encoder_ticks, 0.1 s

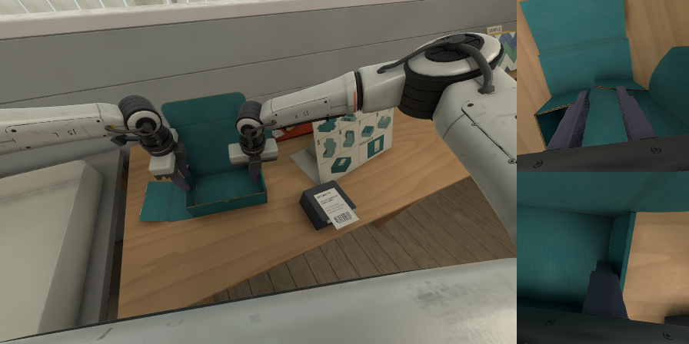R joints 97 13 -116 87 -89 65 -109, 495 -47 856, 12 -2 -99, 4 -100 3, 0. L joints 95 38 -108 98 -94 72 -28, 496 178 883, 10 0 -99, 99 2 10, 42. Torso joints 378. Base. Head -8 52. Camera 141 -11 1340, 61 -8 -79, -14 -99 0
3150,2195,727,3034,1039,2790,809,0,3123,2480,823,3161,984,2865,1724,42,378,0,0,2048,1957,2640

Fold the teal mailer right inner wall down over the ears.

3138,2205,720,3034,1027,2775,810,0,3099,2473,811,3141,987,2853,1709,44,377,0,0,2048,1957,2640
